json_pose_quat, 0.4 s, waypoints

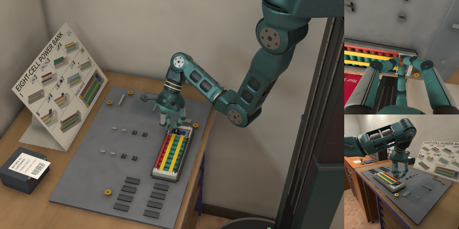R 373 -180 76, -1 0 -100, -60 -80 0, 8, tips 0 -12 153, 12 7 153, -10 6 153. Base. Camera 401 1035 1267, -2 -73 -68, -100 3 0
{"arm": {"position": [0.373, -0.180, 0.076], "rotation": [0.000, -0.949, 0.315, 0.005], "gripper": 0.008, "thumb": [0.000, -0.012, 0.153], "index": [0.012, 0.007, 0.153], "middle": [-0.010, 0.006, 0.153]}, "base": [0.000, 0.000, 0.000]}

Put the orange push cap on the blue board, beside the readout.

{"arm": {"position": [0.366, -0.180, 0.079], "rotation": [0.001, -0.949, 0.315, 0.002], "gripper": 0.000, "thumb": [0.000, -0.009, 0.151], "index": [0.007, 0.003, 0.150], "middle": [-0.006, 0.002, 0.151]}, "base": [-0.037, 0.000, 0.000]}
